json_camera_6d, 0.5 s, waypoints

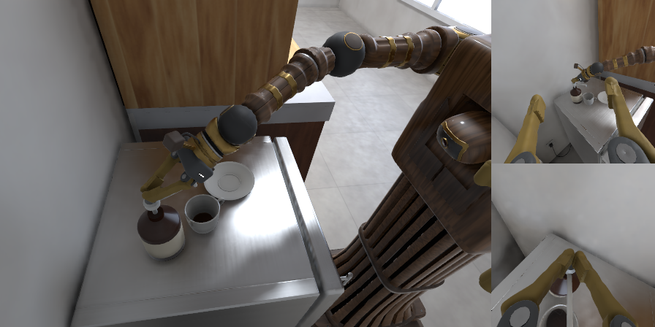R -180 55 494, -79 60 8, -44 -66 61, 0. L 222 50 227, -88 -29 38, 47 -67 57, 100. Camera 1453, 5 -69 -72
{"right": {"position": [-0.180, 0.055, 0.494], "rotation": [-0.417, -0.448, -0.791, -0.442, -0.660, 0.607], "gripper": 0.000}, "left": {"position": [0.222, 0.050, 0.227], "rotation": [-0.086, -0.681, -0.727, 0.467, -0.672, 0.575], "gripper": 0.100}}

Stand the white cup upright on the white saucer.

{"right": {"position": [-0.110, 0.016, 0.514], "rotation": [-0.421, -0.443, -0.792, -0.447, -0.659, 0.605], "gripper": 0.055}, "left": {"position": [0.223, 0.049, 0.228], "rotation": [-0.087, -0.683, -0.725, 0.466, -0.671, 0.576], "gripper": 0.100}}
